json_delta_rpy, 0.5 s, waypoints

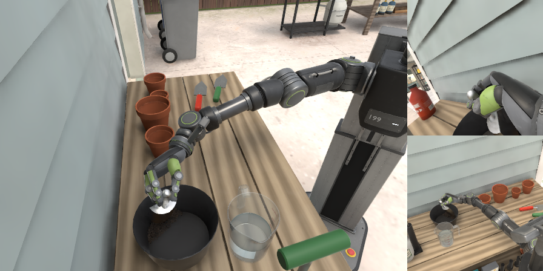R 742 -367 1075, 61 70 -37, 79 -60 16, 13, tips 17 35 113, 25 64 113, 7 63 114, -11 61 112, -28 61 99. Camera 986 -88 1558, -62 -44 -65, -57 82 -2

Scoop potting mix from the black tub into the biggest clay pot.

{"arm": {"position": {"x": -3.2, "y": -9.5, "z": 4.0}, "rotation": {"roll": 2.9, "pitch": -1.1, "yaw": 0.0}, "grip": 0.00, "thumb": {"thumb_x": 4.2, "thumb_y": 30.8, "thumb_z": -15.8}, "index": {"index_x": -1.6, "index_y": -16.0, "index_z": -5.0}, "middle": {"middle_x": -1.4, "middle_y": -7.1, "middle_z": -3.2}, "ring": {"ring_x": -0.4, "ring_y": -8.7, "ring_z": -2.9}, "little": {"little_x": 0.0, "little_y": -0.2, "little_z": 0.2}}}
